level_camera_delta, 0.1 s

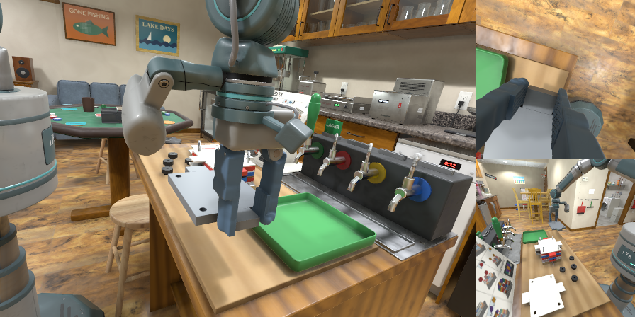R 9 176 284, 0 100 0, -88 0 -48, 39. Camera 295, 3 30 95, 99 -10 0

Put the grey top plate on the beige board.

R501547502500500500490
